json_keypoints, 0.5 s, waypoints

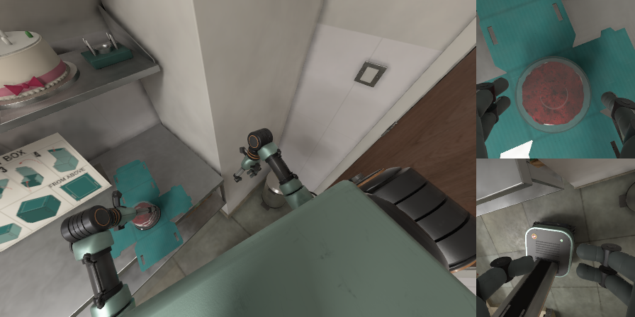R 420 -236 71, -3 26 -97, 10 -96 -26, 42, tips 0 -30 130, 12 29 131, -12 29 131. L 479 217 92, 39 -13 -91, -30 -96 1, 106, tips 0 62 146, 12 -61 147, -12 -61 147. Base. Camera 117 -35 725, 51 -28 -81, -48 -88 0
{"right": {"points": [423.4, -267.0, 187.0, 416.3, -206.3, 79.2, 422.8, -265.8, 63.1], "thumb": [0.0, -30.2, 129.5], "index": [11.5, 28.9, 130.6], "middle": [-11.5, 28.9, 130.6]}, "left": {"points": [431.8, 232.4, 201.2, 459.9, 156.4, 92.5, 497.1, 276.8, 91.0], "thumb": [0.0, 62.1, 145.9], "index": [11.5, -61.1, 147.1], "middle": [-11.5, -60.8, 146.7]}, "base": [0.0, 0.0, 0.000]}

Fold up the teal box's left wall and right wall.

{"right": {"points": [423.8, -267.4, 186.7, 416.6, -206.6, 78.9, 423.1, -266.5, 62.7], "thumb": [0.0, -30.3, 129.3], "index": [11.5, 29.1, 130.6], "middle": [-11.5, 29.1, 130.6]}, "left": {"points": [451.4, 207.6, 233.1, 471.4, 139.1, 125.6, 480.3, 232.1, 109.8], "thumb": [0.0, 50.0, 146.1], "index": [11.5, -40.6, 143.1], "middle": [-11.5, -38.4, 139.7]}, "base": [-0.1, 0.0, 0.000]}
